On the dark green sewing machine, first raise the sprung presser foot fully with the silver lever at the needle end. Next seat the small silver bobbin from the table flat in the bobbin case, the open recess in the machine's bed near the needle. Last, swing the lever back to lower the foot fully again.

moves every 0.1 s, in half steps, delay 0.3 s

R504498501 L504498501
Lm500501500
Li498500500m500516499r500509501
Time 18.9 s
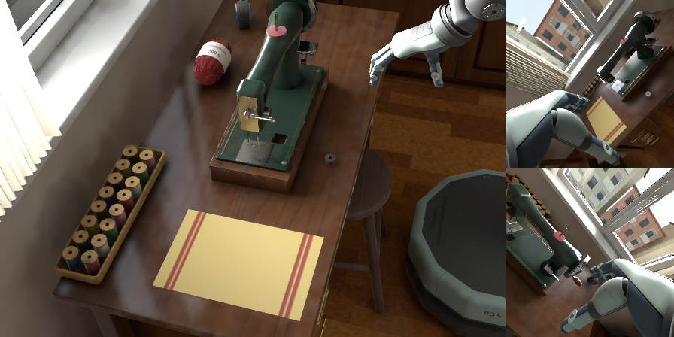C548 R543693570500600500404500529081t513490603i518589604m503590605r489590602e616636607 L551682460499600500596501472081t513510603i518411604m503411605r489410602e605627502

Li497500500m500537488r500536496
Li496500500m501548468r502554473
R501500502 Li497500500m502537463r502546457
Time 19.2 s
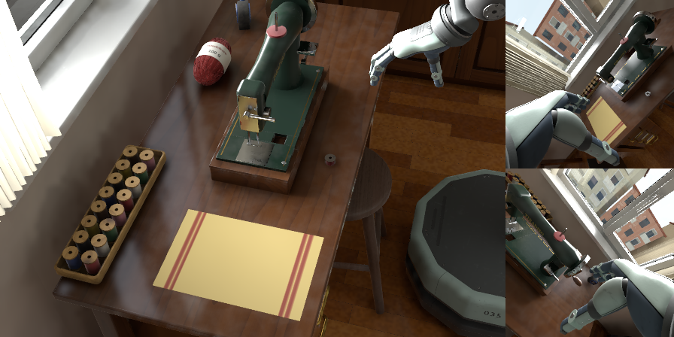C548 R543693570500600500404500529081t513490603i518589604m503590605r489590602e616636606 L551682460499600500596501472081t513510603i518411604m503411605r489410602e605627502

Li498500500m502518471r502523461
L501498502r501505479
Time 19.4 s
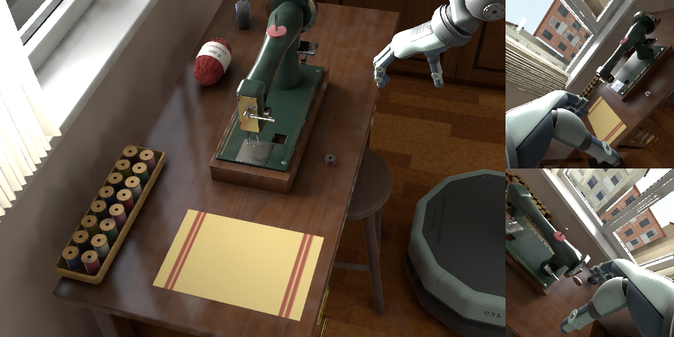C548 R543693570500600500404500529081t513490603i518589604m503590605r489590602e616636606 L551682460499600500596501472074t513510603i516411604m503436600r489432602e605627502

Lm500502494r500501493
Lm500500496r500500496
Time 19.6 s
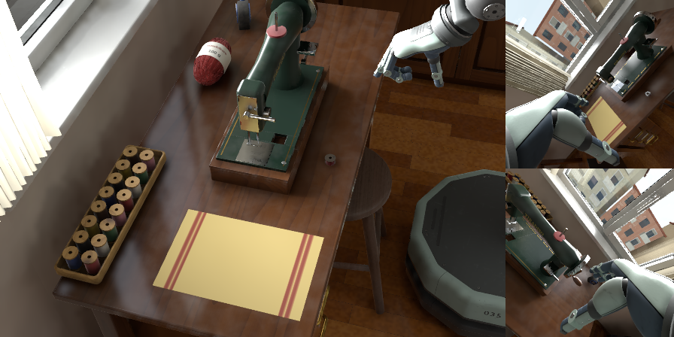C548 R543693570500600500404500529081t513490603i518589604m503590605r489590602e616636606 L551682460499600500596501472062t513510603i514411604m505461573r491466571e605627502

L497508503501502502500r500499496
L488524507504504507500e501500486
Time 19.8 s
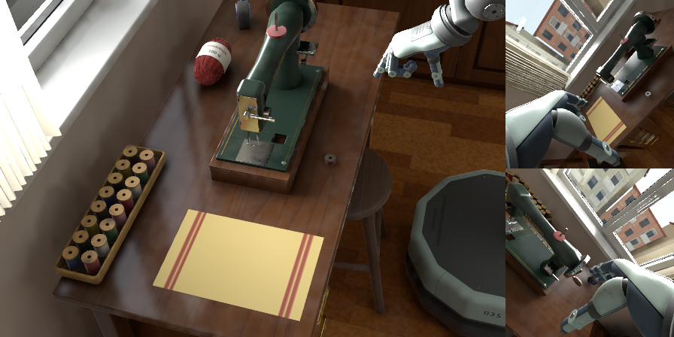C548 R543693570500600500404500529081t513490603i518589604m503590605r489590602e616636607 L551682460499600500596501472061t513510603i513411604m505464566r491467560e605627502

L474546512509506513500e496502476
L463564516515510516500
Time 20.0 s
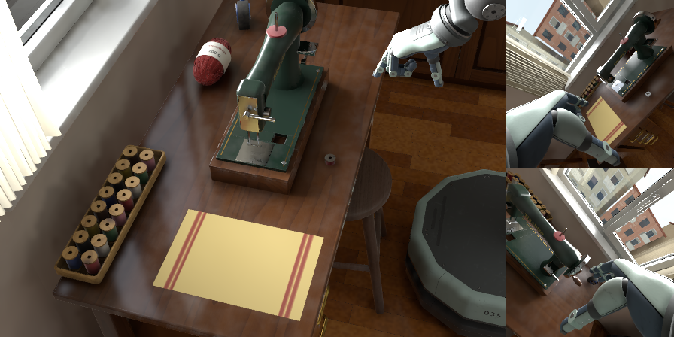C548 R543693570500600500404500529081t513490603i518589604m503590605r489590602e616636607 L551682460499600500596501472061t513511603i513411604m505464563r491467558e605627502

L454578519516512518500
L450584520517512521500
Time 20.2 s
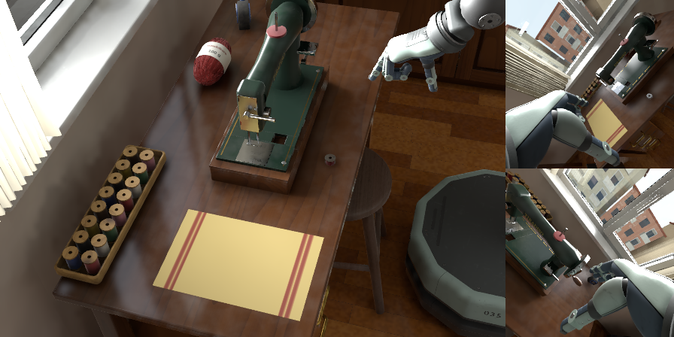C548 R543693570500600500404500529081t513490603i518589604m503590605r489590602e616636606 L547687462494600504595507469061t513511603i513411604m505463562r491466555e605627499

L450584520517512521500
L450586520517512521500e461544418
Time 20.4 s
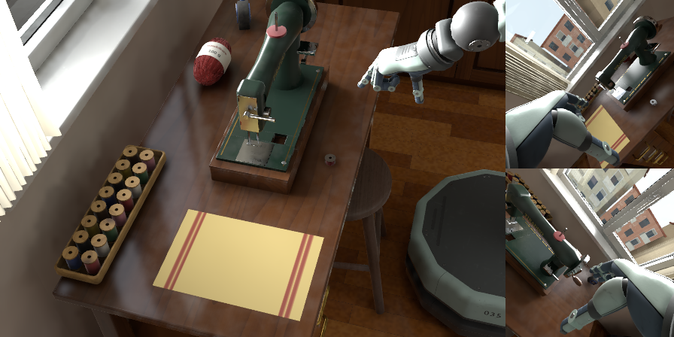C548 R543693570500600500404500529081t513490603i518589604m503590605r489590602e616636606 L542695464488599511593515465061t513511603i513411604m505463562r492466555e601629494

L450586520517512523500e467554407
L451584521517512523500
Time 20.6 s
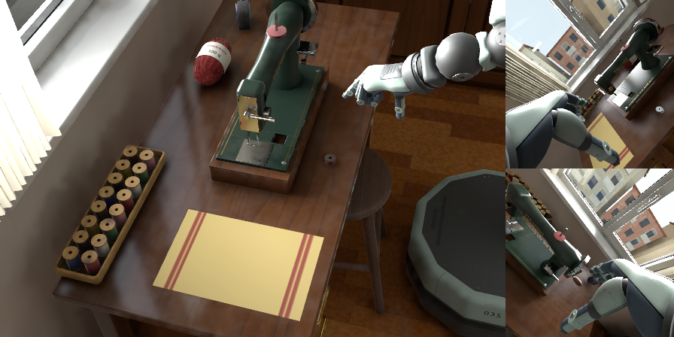C548 R543693570500600500404500529081t513490603i518589604m503590605r489590602e616636606 L537702466483597517590522463061t513511603i513411604m505463562r492466555e598630491

L451586523517514521500
L449586522517514521500e466598405
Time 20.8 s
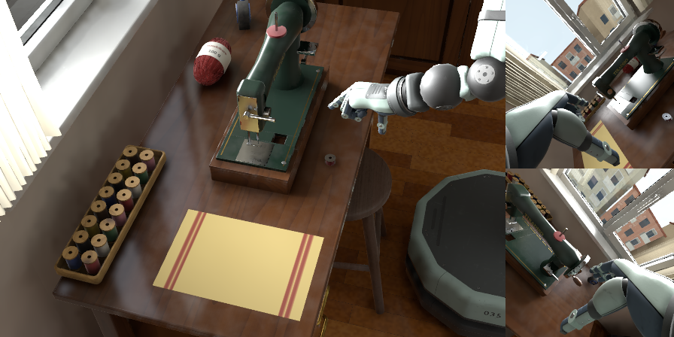C548 R543693570500600500404500529081t513490603i518589604m503590605r489590602e616636607 L531712468477594524587531461061t513511603i513411604m505463562r492466555e594635482

L450582520517512521500e480606406
L454576519517510521500
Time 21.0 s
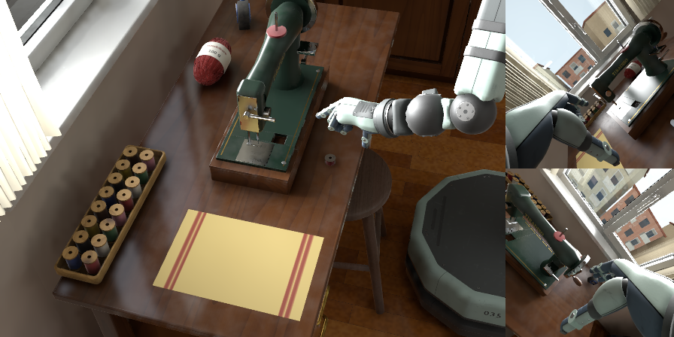C548 R543693570500600500404500529081t513490603i518589604m503590605r489590602e616636607 L525721470471590531582541459061t513511603i513411604m505463562r492466555e590642473

L466560514513508516500
L477544511510506511500
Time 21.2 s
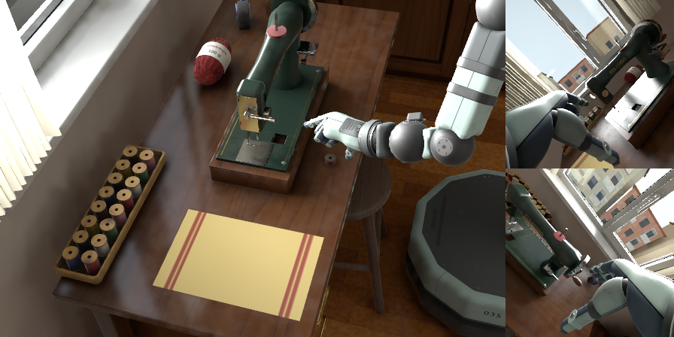C548 R543693570500600500404500529081t513490603i518589604m503590605r489590602e616636607 L519731473466585539576550458061t513511603i513411604m505463562r492466555e586652463

L488522507504504507500
L497508503
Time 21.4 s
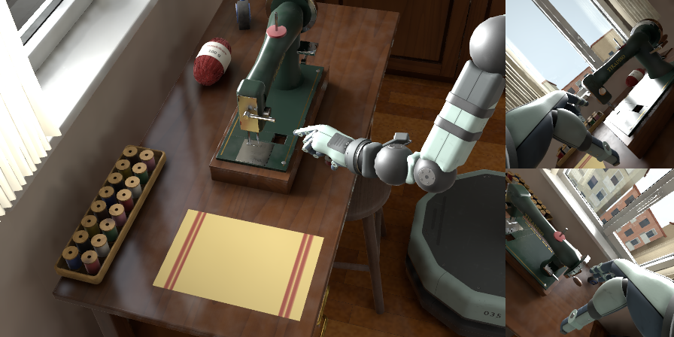C548 R543693570500600500404500529081t513490603i518589604m503590605r489590602e616636607 L514739475462580546571557458061t513511603i513411604m505463562r492466555e584664454

hold
hold
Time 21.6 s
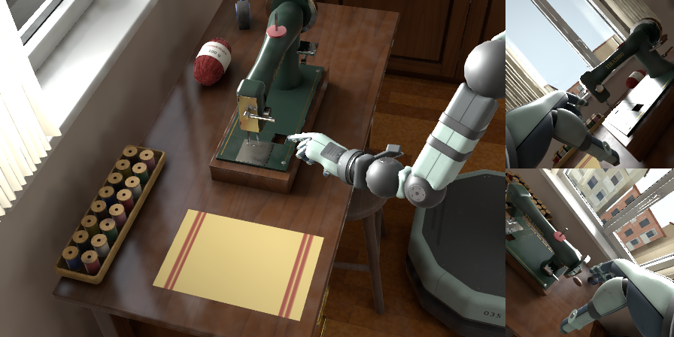C548 R543693570500600500404500529081t513490603i518589604m503590605r489590602e616636607 L511743476460578549568561459061t513511603i513411604m505463562r492466555e583672451

hold
hold
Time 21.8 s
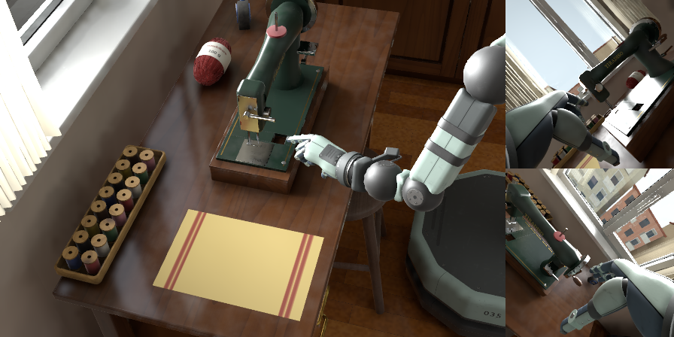C548 R543693570500600500404500529081t513490603i518589604m503590605r489590602e616636607 L511743476460577549567561458061t513511603i513411604m505463562r492466555e583674450

hold
L505494503
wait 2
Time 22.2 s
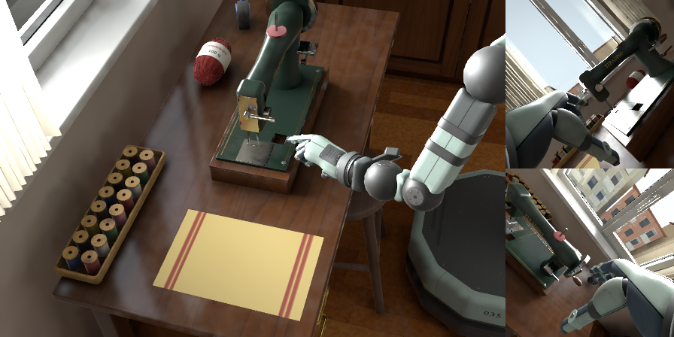C548 R543693570500600500404500529081t513490603i518589604m503590605r489590602e616636607 L511743476460577549567561458061t513511603i513411604m505463562r492466555e583674450

hold
L488498516
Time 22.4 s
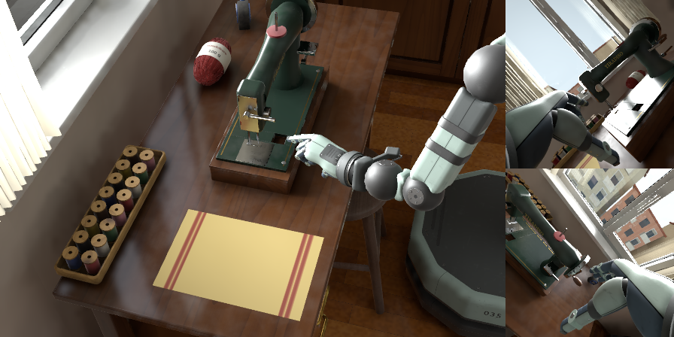C548 R543693570500600500404500529081t513490603i518589604m503590605r489590602e616636607 L511743476460577549567561458061t513511603i513411604m505463562r492466555e583674450

L474500529502498500500
L464502538
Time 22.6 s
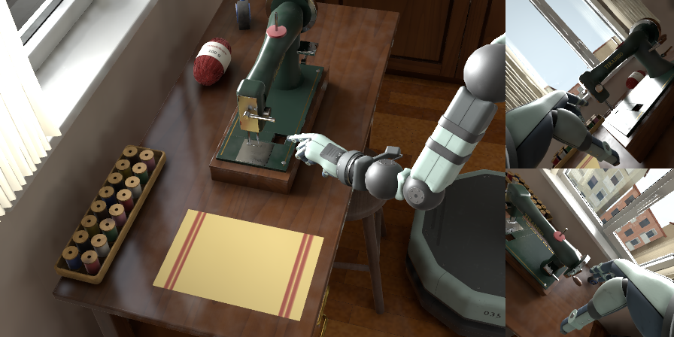C548 R543693570500600500404500529081t513490603i518589604m503590605r489590602e616636607 L511743476460577549567561458061t513511603i513411604m505463562r492466555e583674450

L459500541
L468486531
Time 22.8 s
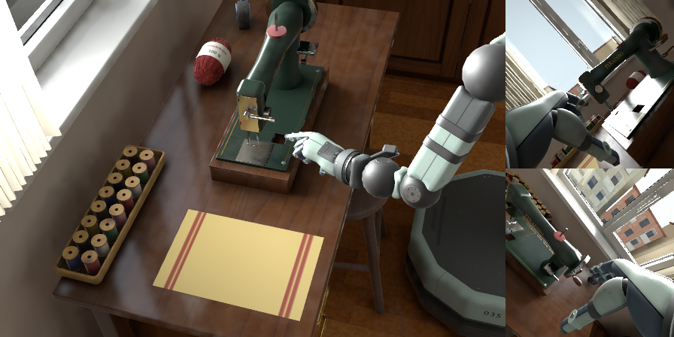C548 R543693570500600500404500529081t513490603i518589604m503590605r489590602e616636607 L509743478460577549567561459061t513511603i513411604m505463562r492466555e582674451

L483472518
L494464509
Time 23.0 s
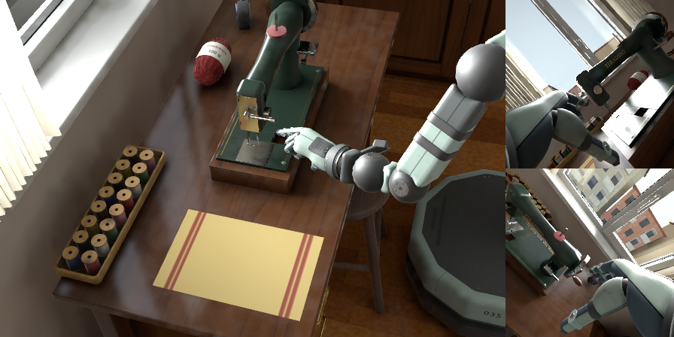C548 R543693570500600500404500529081t513490603i518589604m503590605r489590602e616636607 L503743484459577549567562459061t513511603i513411604m505463562r492466555e579675453

L497460503
L495458503
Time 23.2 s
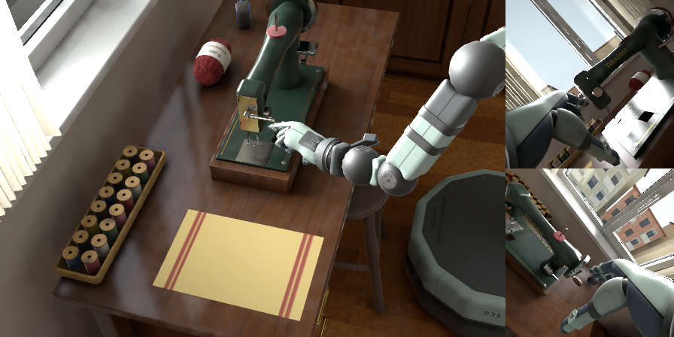C548 R543693570500600500404500529081t513490603i518589604m503590605r489590602e616636607 L501741485459577549568562459061t513511603i513412604m505463562r492466555e578673454

L493460504
L490466506i500498499
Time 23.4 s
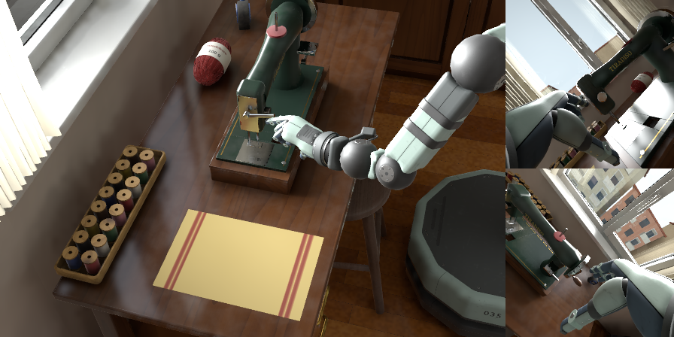C548 R543693570500600500404500529081t513490603i518589604m503590605r489590602e616636607 L500738486459577549568562460060t513511603i513412604m505463562r492466555e578672455

L489472503
L487476503i500497499
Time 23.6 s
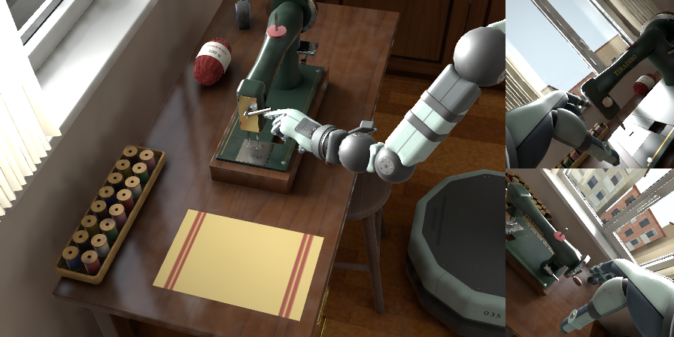C548 R543693570500600500404500529081t513490603i518589604m503590605r489590602e616636607 L499734486459577549568562460060t513511603i513412604m505463562r492466555e579669455

L484480504i500495498
L484484506i500494498
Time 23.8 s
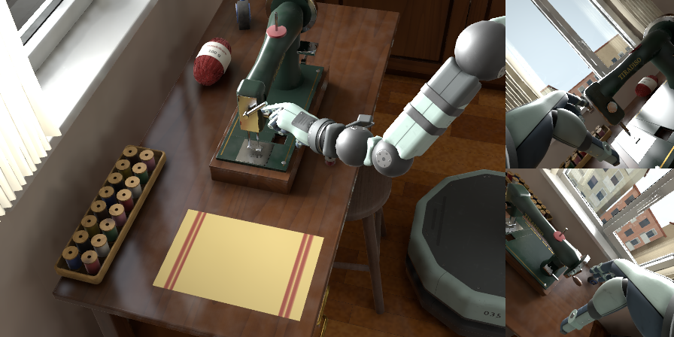C548 R543693570500600500404500529081t513490603i518589604m503590605r489590602e616636607 L498730486459577549568562459059t513511603i513414605m505463562r492466555e579667457

L486486507
L492490506i500494498
